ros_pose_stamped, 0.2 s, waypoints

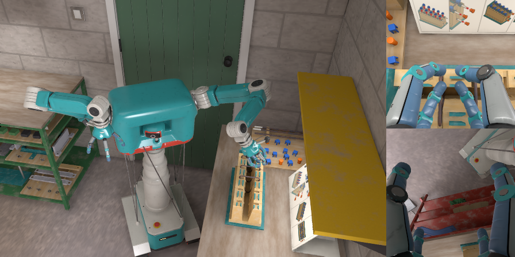R 322 -269 289, 0 0 -100, 0 100 0, 126, tips 0 -73 123, 72 0 123, 0 72 123, -72 0 123. L 523 379 192, 27 51 -82, 90 17 40, 22, tips 0 18 123, 18 0 123, 0 -18 123, -18 0 123. Base. Camera 1494 -293 1287, -74 26 -62, 33 95 1
right_pose: {position: {x: 0.3220, y: -0.2687, z: 0.2892}, orientation: {x: 0.000, y: -1.000, z: 0.000, w: 0.001}}
right_gripper: {position: 0.1261}
right_thumb: {thumb_x: 0.0000, thumb_y: -0.0726, thumb_z: 0.1232}
right_index: {index_x: 0.0724, index_y: 0.0000, index_z: 0.1233}
right_middle: {middle_x: 0.0000, middle_y: 0.0724, middle_z: 0.1233}
right_ring: {ring_x: -0.0724, ring_y: 0.0000, ring_z: 0.1233}
left_pose: {position: {x: 0.5226, y: 0.3794, z: 0.1922}, orientation: {x: -0.572, y: -0.762, z: -0.300, w: 0.047}}
left_gripper: {position: 0.0223}
left_thumb: {thumb_x: 0.0000, thumb_y: 0.0178, thumb_z: 0.1230}
left_index: {index_x: 0.0177, index_y: 0.0000, index_z: 0.1233}
left_middle: {middle_x: 0.0000, middle_y: -0.0179, middle_z: 0.1230}
left_ring: {ring_x: -0.0177, ring_y: 0.0000, ring_z: 0.1231}
base: {forward: 0.0000, left: 0.0000, turn_left: 0.000}

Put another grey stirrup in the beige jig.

right_pose: {position: {x: 0.3217, y: -0.2690, z: 0.2892}, orientation: {x: 0.000, y: -1.000, z: 0.000, w: 0.000}}
left_pose: {position: {x: 0.5101, y: 0.4324, z: 0.1919}, orientation: {x: -0.572, y: -0.761, z: -0.302, w: 0.050}}
left_gripper: {position: 0.0219}
left_thumb: {thumb_x: 0.0000, thumb_y: 0.0171, thumb_z: 0.1228}
left_index: {index_x: 0.0177, index_y: 0.0000, index_z: 0.1226}
left_middle: {middle_x: 0.0000, middle_y: -0.0177, middle_z: 0.1230}
left_ring: {ring_x: -0.0174, ring_y: 0.0000, ring_z: 0.1231}
base: {forward: 0.0001, left: 0.0000, turn_left: 0.000}
